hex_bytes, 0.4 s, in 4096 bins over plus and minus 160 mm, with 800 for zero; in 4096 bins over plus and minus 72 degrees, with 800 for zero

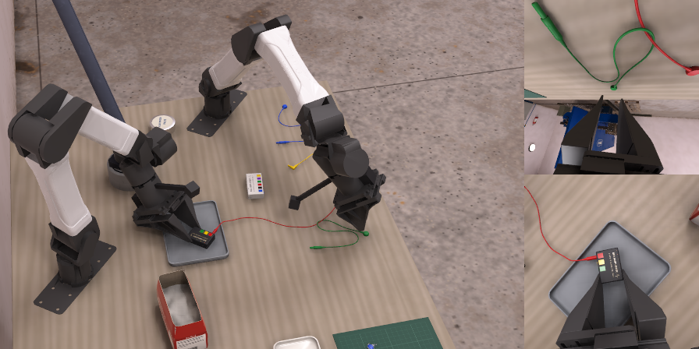R -144 1291 1278, 44 87 -22, -45 0 -89, 34. L 205 1274 1292, 60 79 -15, 26 -1 96, 28. Camera 1311, 0 66 75, 100 0 0

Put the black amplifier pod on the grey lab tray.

7FF8008007FF804803AD985880F8E5800800800A0E
